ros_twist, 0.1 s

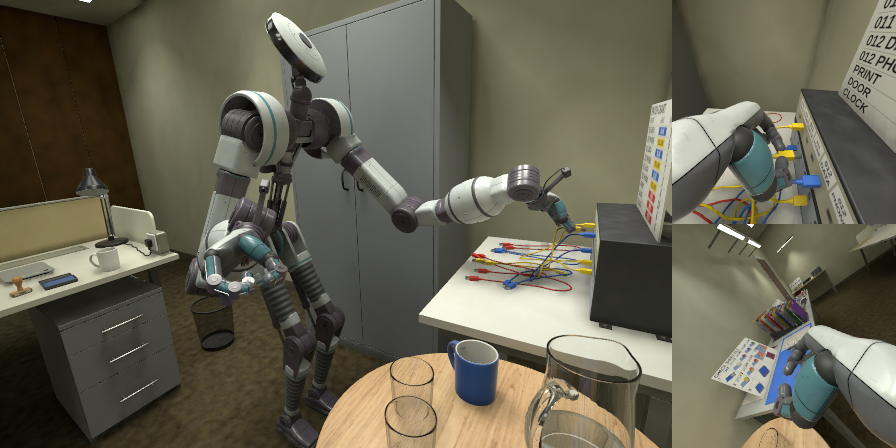R 537 -617 1041, 93 -16 -34, -17 -99 1, 6, tips 24 39 133, 26 77 136, 9 54 93. L 903 313 930, 60 10 -80, 19 -98 1, 0, tips 23 -45 133, 27 -74 136, 9 -56 79. Base. Camera 909 -915 1251, -58 77 -24, 81 59 -7

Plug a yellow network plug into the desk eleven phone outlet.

right_twist: {linear: {x: 0.000, y: 0.000, z: 0.000}, angular: {x: 0.00, y: 0.00, z: 0.00}}
right_gripper: {position: 0.007}
right_thumb: {thumb_x: 0.000, thumb_y: 0.000, thumb_z: 0.000}
right_index: {index_x: 0.000, index_y: 0.000, index_z: 0.000}
right_middle: {middle_x: 0.000, middle_y: 0.000, middle_z: 0.000}
left_twist: {linear: {x: 0.025, y: -0.004, z: -0.012}, angular: {x: 0.00, y: 0.00, z: 0.00}}
left_gripper: {position: 0.000}
left_thumb: {thumb_x: 0.000, thumb_y: 0.000, thumb_z: 0.000}
left_index: {index_x: 0.000, index_y: 0.000, index_z: 0.000}
left_middle: {middle_x: 0.000, middle_y: 0.000, middle_z: 0.000}
cmd_vel: {linear: {x: 0.000, y: 0.000}, angular: {z: 0.00}}
